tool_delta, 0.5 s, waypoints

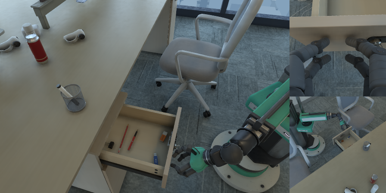R 130 814 362, -67 72 19, 28 0 96, 27, tips 18 -21 146, 18 22 146, -18 22 147, -18 -22 146. Camera 1428, -1 74 68, 100 1 0

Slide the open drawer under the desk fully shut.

R562499559500500500501t500499501i500501500m500499500r500501500
